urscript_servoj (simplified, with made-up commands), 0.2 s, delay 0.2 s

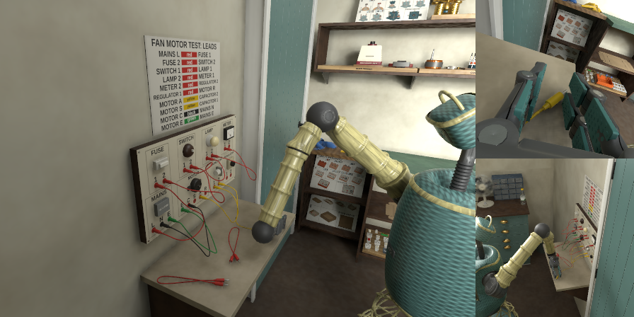R joints 132 -5 25 108 -57 -98 -12, 605 -188 812, -24 -92 -32, -97 26 0, 34. Torso joints 421. Base. Camera 617 921 1500, 15 -93 -34, -99 -17 2
servoj([2.3046, -0.0872, 0.4335, 1.8920, -0.9918, -1.7112, -0.2117])
rq_move(178)
set_torso([0.421])
set_base([0.000, 0.000, 0.0000])

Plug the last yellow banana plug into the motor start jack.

servoj([2.2998, -0.0878, 0.4307, 1.8948, -0.9944, -1.7024, -0.2055])
